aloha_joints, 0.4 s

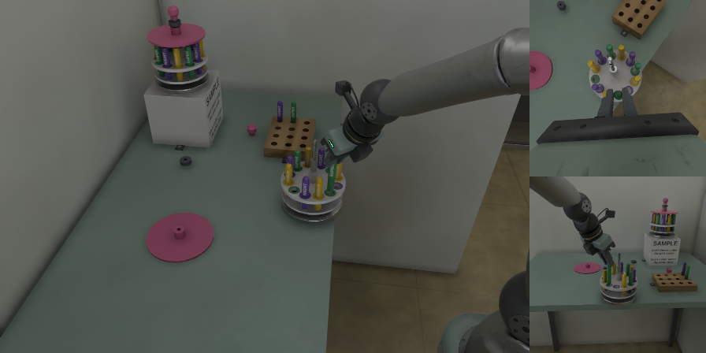R joints 39 0 -5 126 -8 24 13, 366 -330 170, 32 -38 -87, -77 -64 0, 15. Torso joints 463. Base. Camera 378 486 767, 13 -77 -62, -99 -15 -2
[0.681, 0.004, -0.085, 2.195, -0.136, 0.426, 0.218, 0.14, 0.463, 0.000, 0.000, 0.000]

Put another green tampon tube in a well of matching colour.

[0.681, 0.008, -0.085, 2.198, -0.137, 0.419, 0.220, 0.13, 0.463, 0.000, 0.000, 0.000]
